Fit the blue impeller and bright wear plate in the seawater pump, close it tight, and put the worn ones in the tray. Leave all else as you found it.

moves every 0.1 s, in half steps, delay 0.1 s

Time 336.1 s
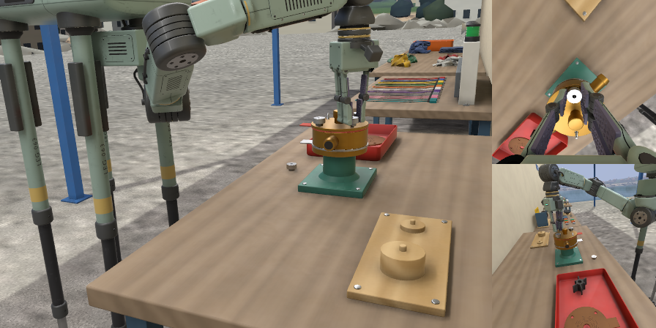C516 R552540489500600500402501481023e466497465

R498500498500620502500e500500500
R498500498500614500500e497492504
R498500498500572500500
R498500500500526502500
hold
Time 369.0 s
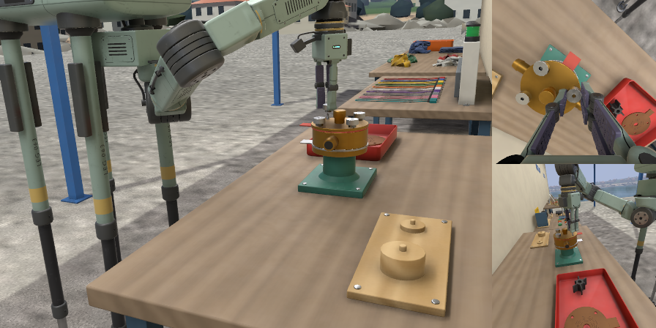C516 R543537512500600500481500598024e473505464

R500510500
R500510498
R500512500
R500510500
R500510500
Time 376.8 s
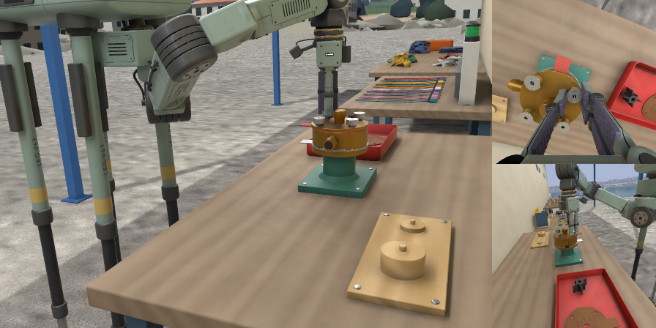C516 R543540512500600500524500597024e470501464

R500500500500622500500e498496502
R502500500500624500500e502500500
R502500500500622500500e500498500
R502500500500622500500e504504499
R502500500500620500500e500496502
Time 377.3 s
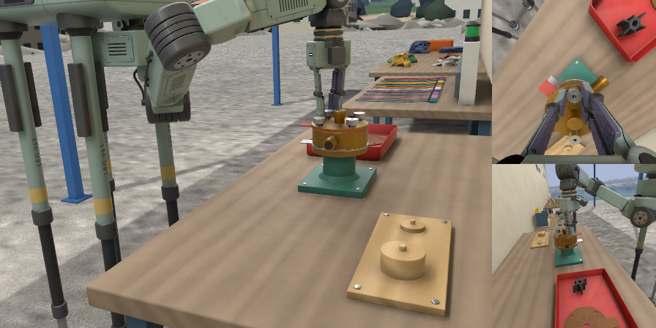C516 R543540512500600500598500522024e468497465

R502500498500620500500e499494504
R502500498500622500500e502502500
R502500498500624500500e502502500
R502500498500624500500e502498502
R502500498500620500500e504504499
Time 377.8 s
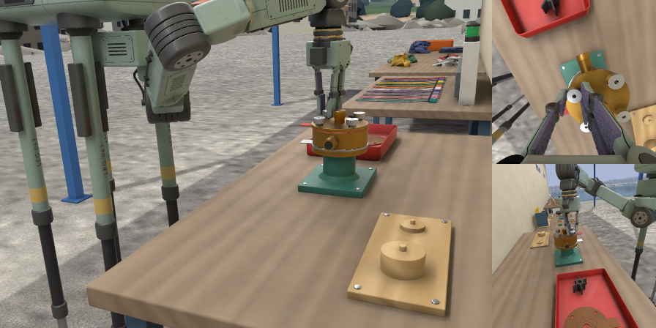C516 R543540512500600500562500422024e468497465

R502500498500622500500e504504499
R502500498500622500500e500498502
R502500498500622500500e502502500
R503500496500620500500e500496502
R503500496500624500500e499492504
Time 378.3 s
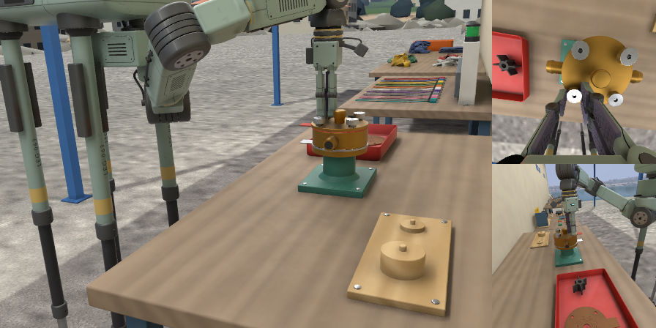C516 R543540513500600501458500409024e468498465

R500500498498620500500e500500500
R500500498498622500500e502504498
R500500498500622500500e500500500
R500500498500622500500e500500500
R500500498500616500500e495488505
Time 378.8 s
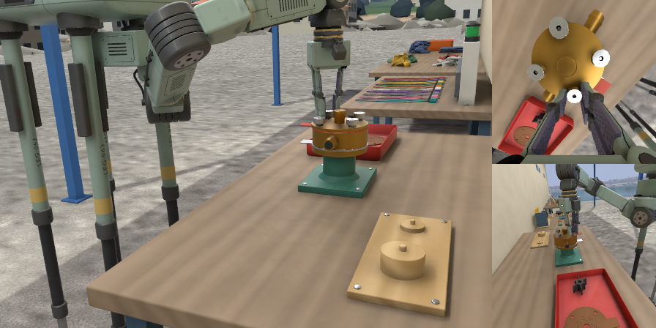C516 R543541512500600500400500497024e468497465

R500500498500574500500
R500500498500526500500
hold
hold
R500500498500490502510
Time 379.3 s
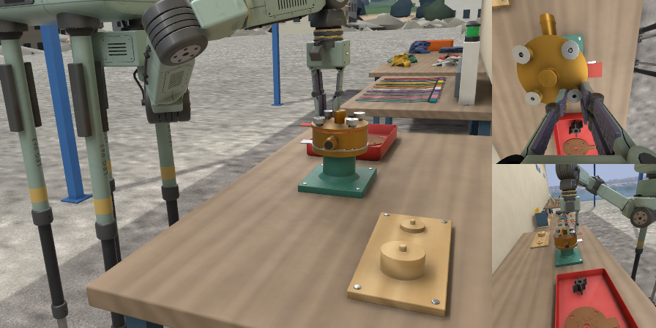C516 R543541512501600500413500550024e466495466

R500500498500472500500
R500500498500434500500
R500500502500398500500
R500500502500380500500e531560482
R500502500500380500500e520540489
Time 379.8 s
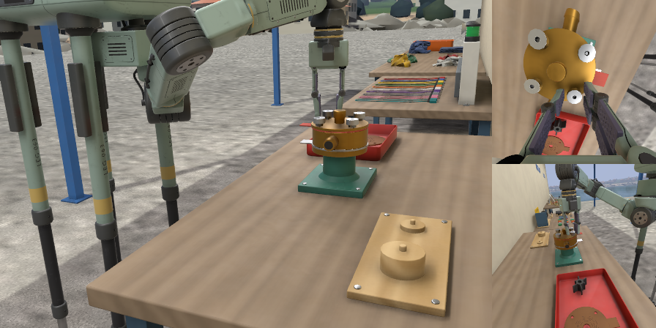C516 R543540512500600500400500507034e469500464

R500502500500378500500e510516497
R500500500498380500500e500496502
R500500500500378500500e500498500
R500500500500382500500e502504498
R500500500500380500500e500500500
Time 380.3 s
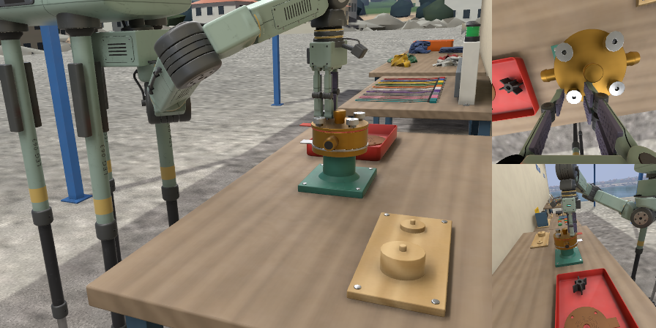C516 R543541512500600500449500414034e472506463

R504500499500376498500e500500500
R502500498500380500500e500500500
R500500500500378500500e500500500
R500500500500378500500e500500500
R500500500500380500500e498494502
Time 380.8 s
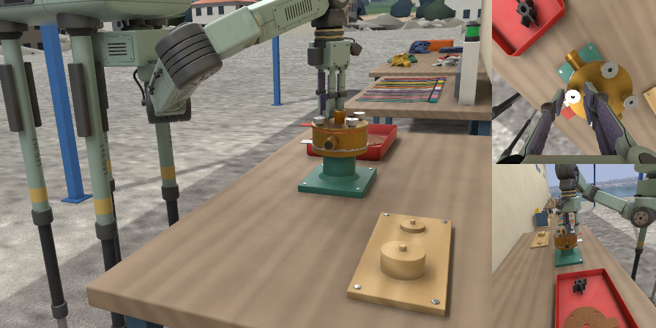C516 R543541512500600500555500416034e472506463

R500500500500380500500e498498500
R500500500500378500500e502506498
R500500500500376500500e502502500
R500500500500378500500e498500500
R500500500500380500500e498498500
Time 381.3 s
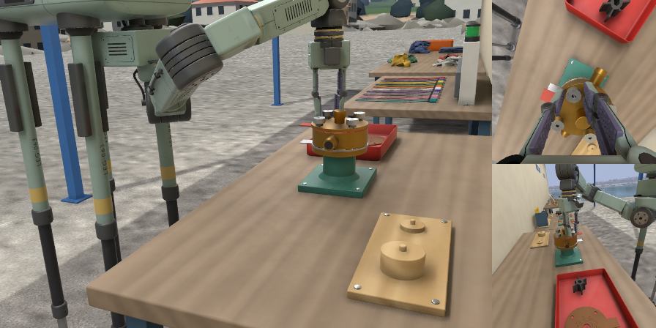C516 R543541512500600500599500512034e472506463

R500500500500378500500e498500500
R500500500500378500500e500502500
R500500500500378500500e498498500
R500500500500378500500e504506499
R500500500500388500500e500504498
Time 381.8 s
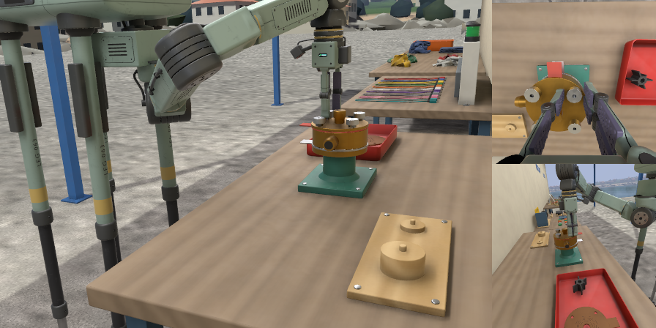C516 R543541512500600500533500594034e472506463

R500500500500430500500
R500500500500472500500e498494502
hold
hold
R500500500500512500486
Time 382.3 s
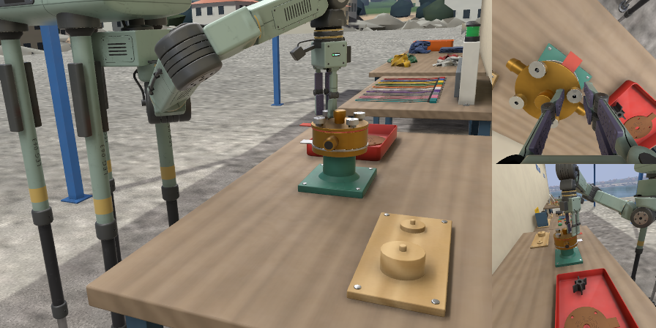C516 R543541512500600500479500598034e472506463

R500500500500530500500
R500500500500566500500
R500500500500600500500
R500500500500618500500e480458513
R500500500500620500500e489474508
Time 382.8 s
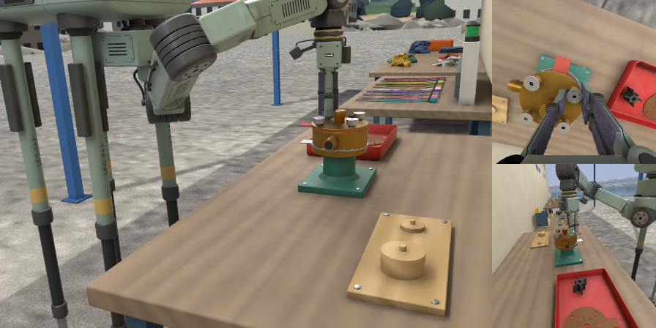C516 R543541512500600500525500597024e469501464

R500500500500620500500e498496502
R500500500500620500500e498496502
R502500500500620500500e497494504
R502500500500622500500e502502500
R502500500500622500500e502504498
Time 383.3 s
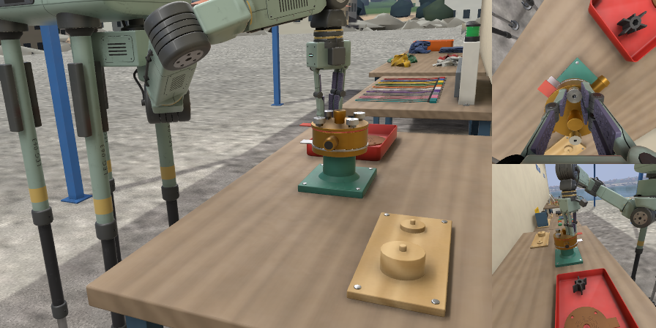C516 R543541512500600500600500510024e468497465

R502500500500620500500e500498500
R502500500500620500500e502502498
R502500498500622500500e502506498
R502500498500622500500e500500500
R502500498498624500500e500500500
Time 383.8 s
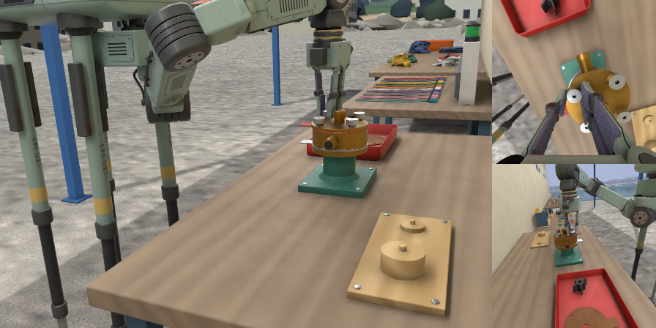C516 R543541512500600501563501422024e468498465

R502500498498624500500e500496502
R502500498498622500500e497492504
R502500498498622500500e500500500
R503500496500622500500e502506498
R503500496500620500500e498500500
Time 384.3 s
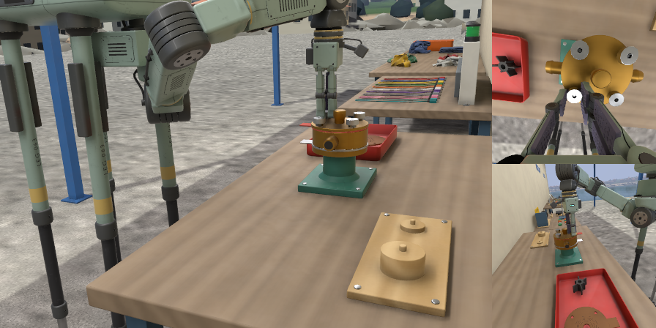C516 R543541513500600500457500410024e468497465

R501500496498620500500e498498500
R500500498498620500500e502504498
R500500498498622500500e498494502
R500500498500622500500e498494502
R500500498500614500500e495484507
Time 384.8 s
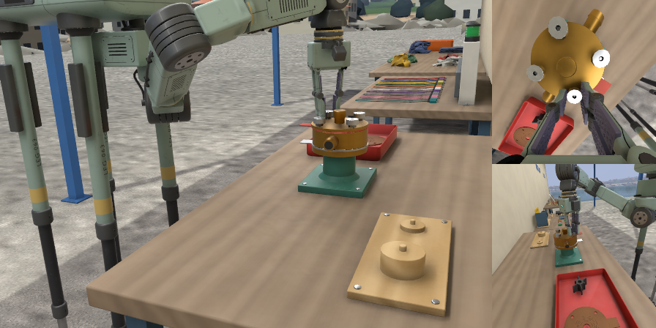C516 R543541512500600500400500498024e468497465

R500500498500574500500
hold
R500500498500504500500
hold
R500500500500498500510
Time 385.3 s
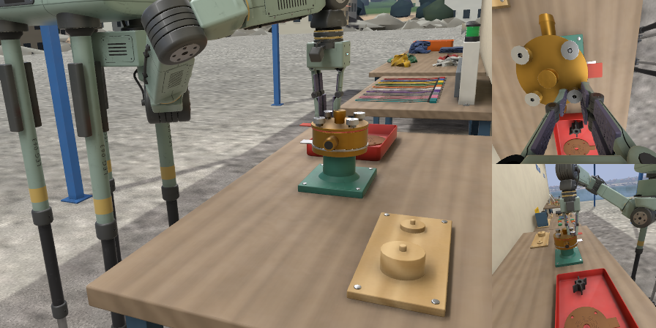C516 R543541512500600500414500551024e466495466

R500500500500490500500
R500500500500472500500
R500500500500434500500
R500500500500400500500e525550483
R500500500500384500500
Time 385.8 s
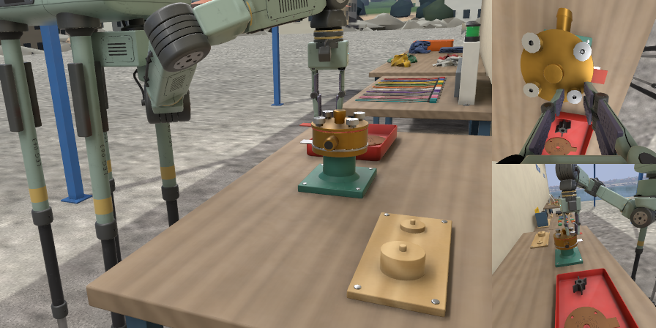C516 R543541512500600501400500508034e469501464

R500500500498380500500e520536491
R500500500498378500500e513520496
R500500500500378500500e504502501
R500500500500378500500e504506499
R500500500500378500500e502500500
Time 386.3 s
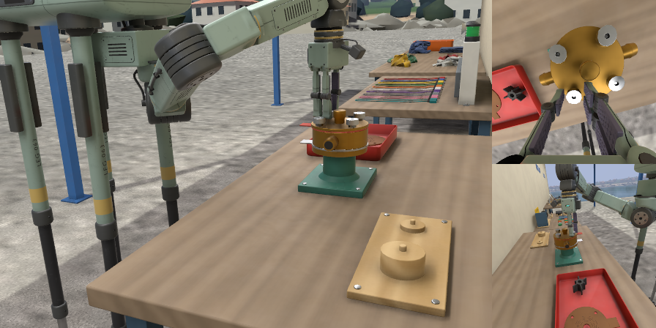C516 R543541512500600500439500421034e472506463

R500500500500378500500e498492502
R504500499500380498500e500500500
R502502498500380500500e500500500
R500500500500378500500e498494502
R500498500500376500500e500500500
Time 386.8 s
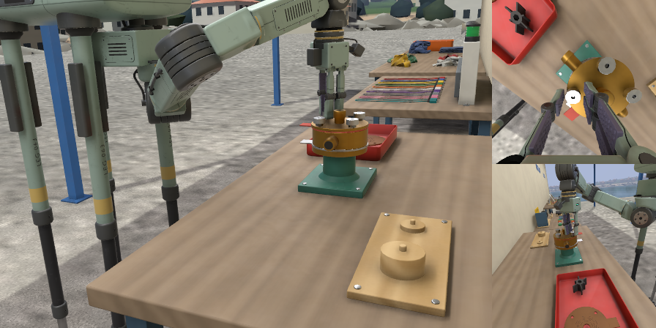C516 R543541512500600500554500416034e472505463

R500500500500378500500e498500500
R500502500500380500500e502506498
R500500500500380500500e500502498
R500500500500378500500e496494501
R500500500500380500500e500502500
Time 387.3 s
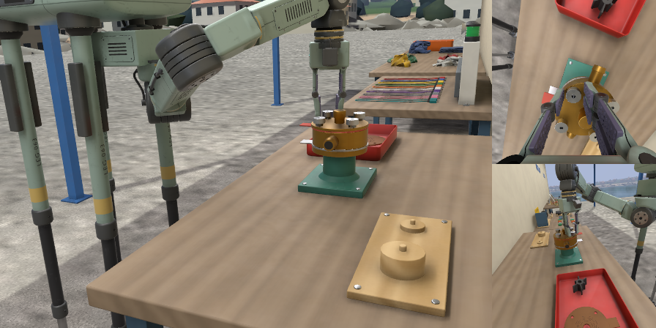C516 R543541512500600500600500501034e472506463

R500500500500382500500e500500500
R500500500500378500500e496494499
R500500500500376500500e500500500
R500500500500376500500e498500500
R500500500500378500500e505512497
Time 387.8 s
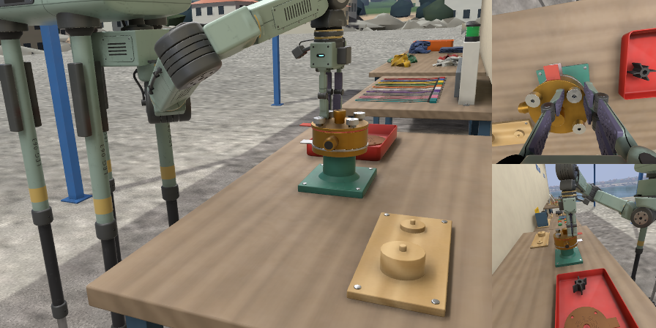C516 R543541512500600500545500589034e472506463

R500498500500386500500e509518495
R500500500500426500500e505512497
hold
R500500500500496500500
hold
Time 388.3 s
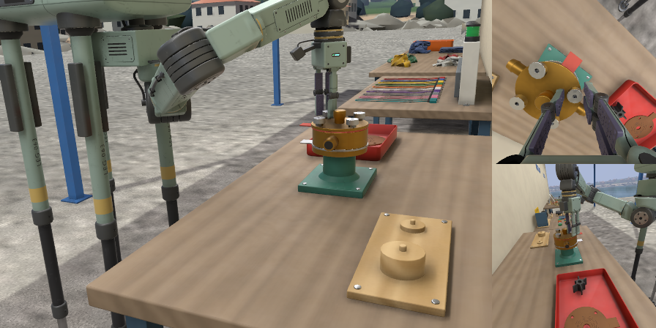C516 R543541512500600500480500598034e473508462

R500502500500502500486
R500500500500512500500
R500500500500528500500
R500500500500564500500
R500500498500600500500e476452513
R502500500500618500500
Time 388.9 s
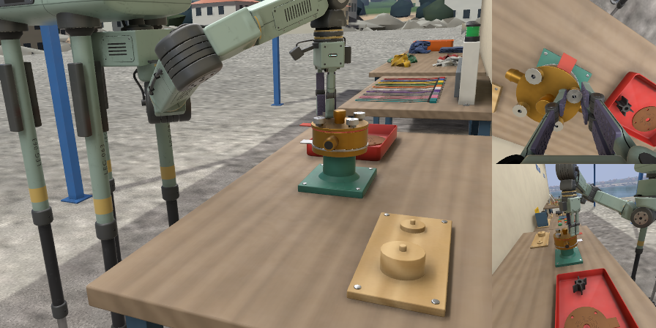C516 R543541512500600500504500600024e472505463

R502500498500620500495e484468510
R502500498500624500500e491480507
R502500498500620500500e495492503
R502500498498622500500e500502500
R502500498498620500500e500502500
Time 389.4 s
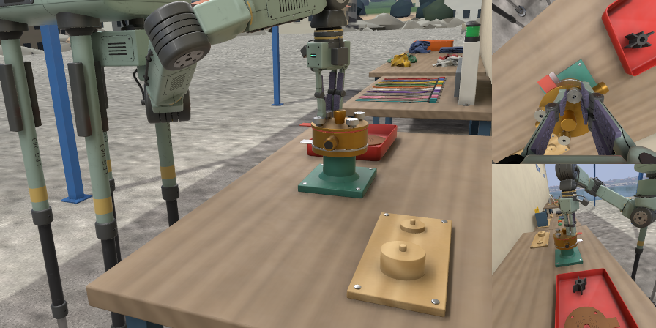C516 R543541512500600501591500542024e468497465

R502500498498620500500e500498500
R502500498500622500500e502504498
R502500498500622500500e502504498
R502500498500620500500e496498499
R500500498498624500500e498498500
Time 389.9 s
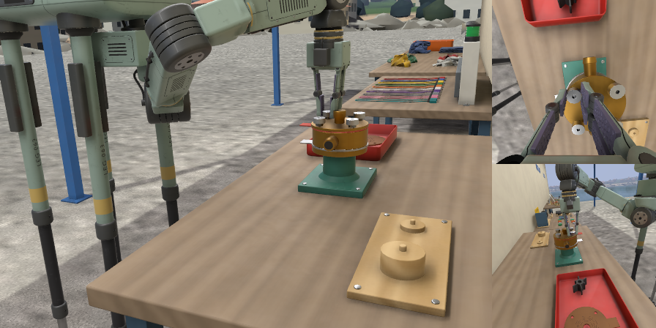C516 R543541512500600501579500439024e468498465

R500500498498622500500e500496502
R500500498500622500500e500496502
R500500498500622500500e502504498
R500500498500620500500e502504498
R500500498500620500500e500498502
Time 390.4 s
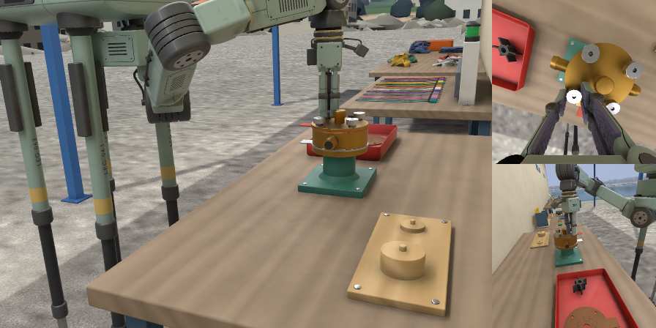C516 R543541512500600500478500402023e468498465

R500500498500622500500e502502500
R500502498500622500500e500496502
R500502498500620500500e497492504
R500502500500624500500e502502500
R500502500500622500500e497490506
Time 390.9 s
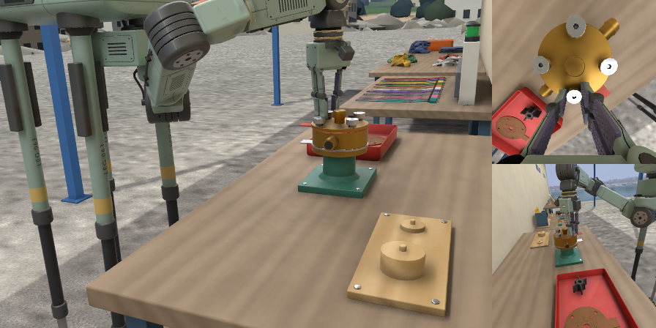C516 R543541512500600500403500475023e467497465

R500502500500612500500e493480509
R500502500500574500500
hold
hold
R502500500500500500500
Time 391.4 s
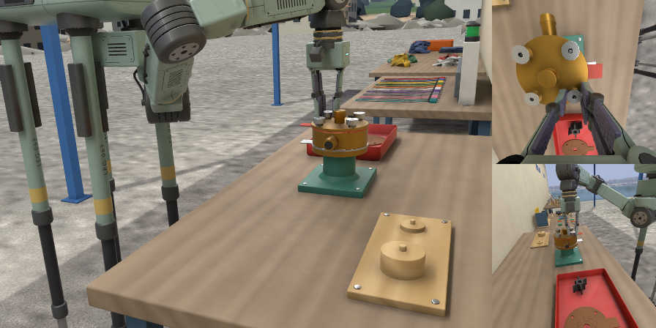C516 R543541512500600500413500549023e466494467

R502500500500498500510
R502500500500488500500
R502500500500472500500e509520491
R500500500500436500500
R500500500500402500500
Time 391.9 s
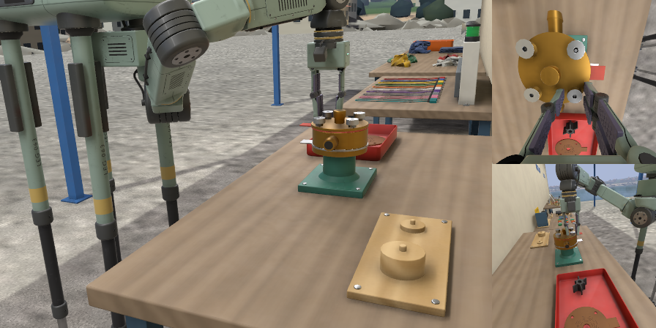C516 R543541512500600500406500535034e467496466

R500500500500384500500
R500502500500378502500e520534491
R500502500498380500500e513520496
R500500500498378500500e502506498
R500498500500380500500e502506498
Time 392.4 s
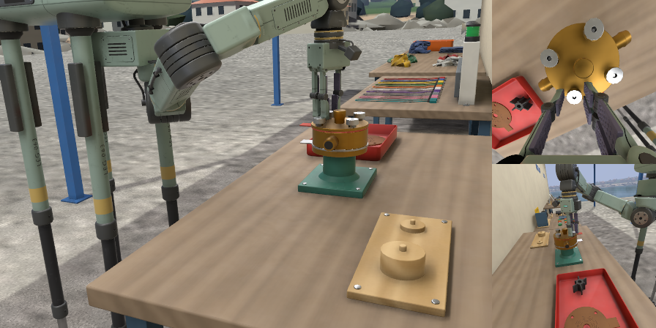C516 R543541512500600500424500435034e472506463

R500498500500382500500e500500500
R500500500500380500500e496494501
R502500498500376500500e500500500
R500502498500378500500e500500500
R500500500500378500500e502504498
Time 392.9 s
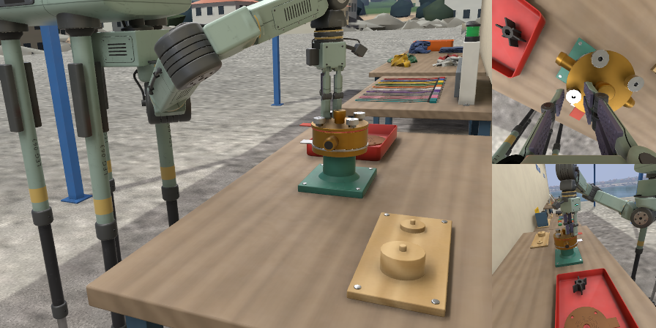C516 R543541512500600500525500403034e472506463

R500500500500380500500e502504498
R500500500500380500500e496494501
R500500500500380500500e498500500
R500498500500380500500e500500500
R502500500500380500500e502502500
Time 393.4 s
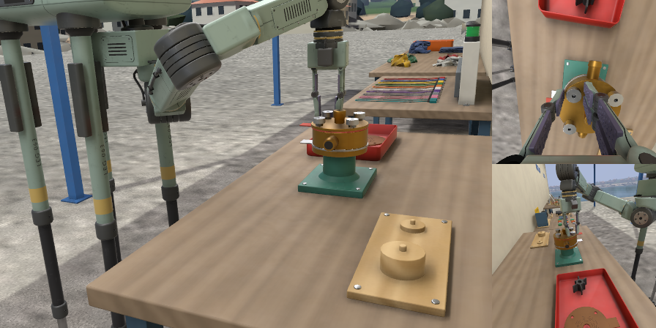C516 R543541512500600500599500489034e472506463

R500500500500378500500e500500500
R500500500500376500500e498498500
R500500500500380500500e500500500
R500500500500380500500e500500500
R500500500500380500500e500500500
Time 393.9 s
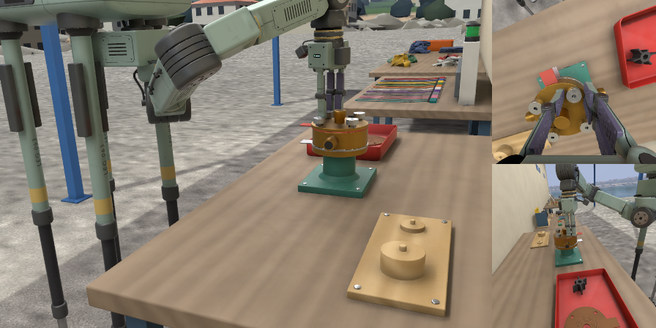C516 R543541512500600500563500578034e472506463

R500500500500378500500e504506499
R500500500500386500500
R500500500500426500500
R500500500500472500500
hold
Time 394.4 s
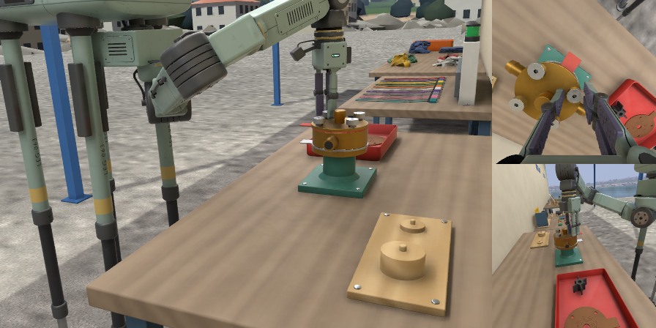C516 R543541512500600500481499598034e474510462

hold
R500500500500512500478
R500500500500528500500
R500500500500562500500
R500500500500592500500e476454511
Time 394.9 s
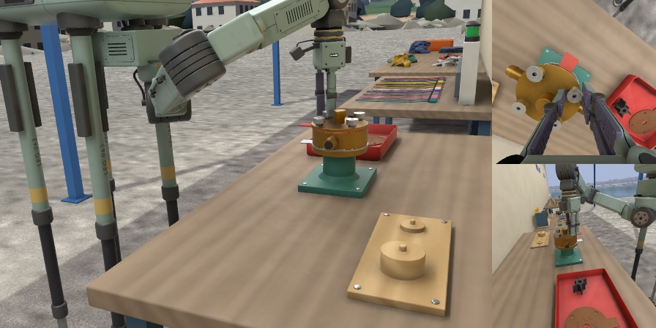C516 R543541512500600500496500600025e474509462

R500500500500606500500
R500500500500610500500
R500500500500612500500e486470510
R500500500500612500500e495488505
R502500500500610500500e502500500
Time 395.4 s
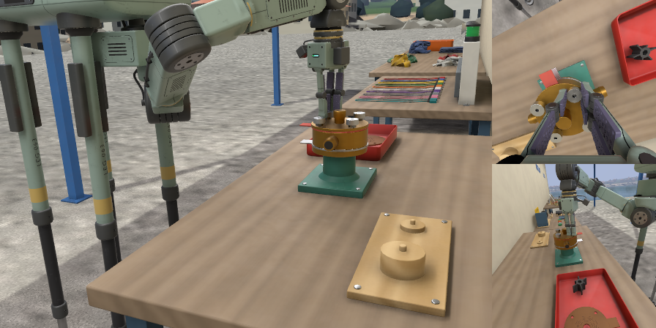C516 R543541512500600500581500558023e468498465

R502500500500610500500e504504499
R502500500500612500500e500496502
R502502500500612500500e502500500
R502502500500614500500e500496502
R502502498500610500500e500498500
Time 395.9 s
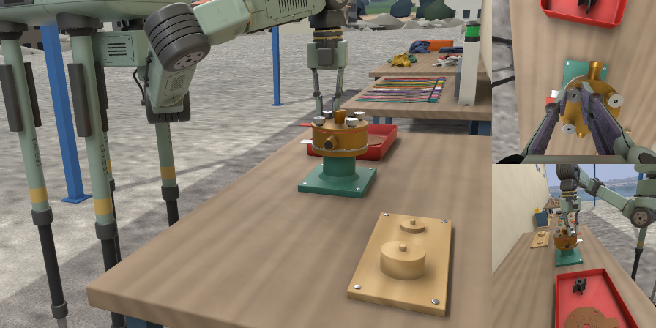C516 R543541512500600500592500462023e468498465

R502502498500612500500e502502500
R502502498500606500500e500498502
R502502498502580500500
R502502498502550500500e502504498
R502500498500536500500e509518493
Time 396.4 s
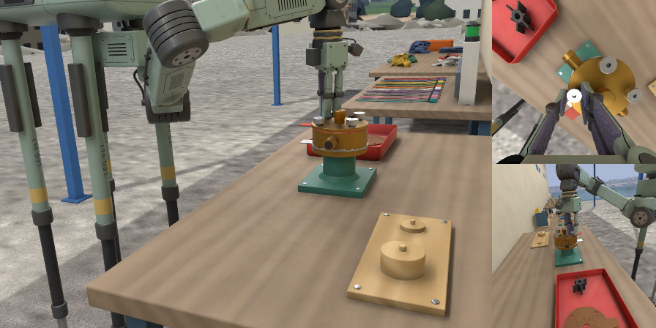C516 R543541512500600500530500405023e467496466

R502500498500532500500
R502500498500530500500
R502500498500532500500
R503500496500530500500e503506496
R503500496500532500500e509522491
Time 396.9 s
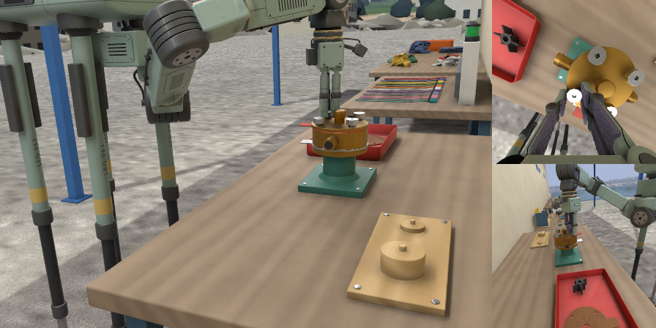C516 R543541513500600500498500400023e467497465

R502500498500530500500
R502500498500532500500
R503500496500532500500
R503500496500532500500
R503500496500530500500e503506496
